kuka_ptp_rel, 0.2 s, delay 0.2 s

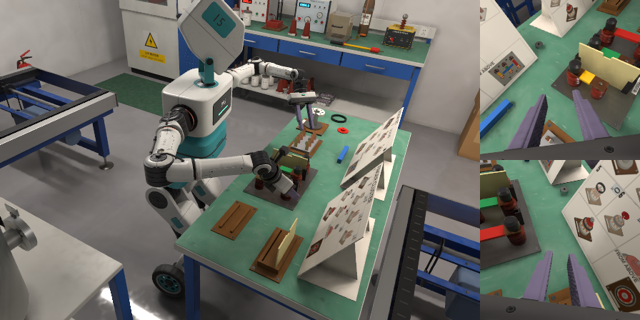R joints 106 73 -102 105 -67 54 -27, 521 -250 137, 38 53 -76, 81 -59 -1, 26. L joints 80 81 -71 115 -70 58 -25, 477 247 153, 39 -57 -72, -82 -57 0, 43. Torso joints 273. Base. Camera 627 -1262 938, -25 79 -56, 94 33 6

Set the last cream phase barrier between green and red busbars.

R: PTP_REL {A1 -1.27, A2 -4.17, A3 -0.28, A4 -16.46, A5 7.37, A6 11.29, A7 -18.39}
L: PTP_REL {A1 0.05, A2 -0.01, A3 0.05, A4 0.02, A5 -0.01, A6 0.07, A7 0.07}
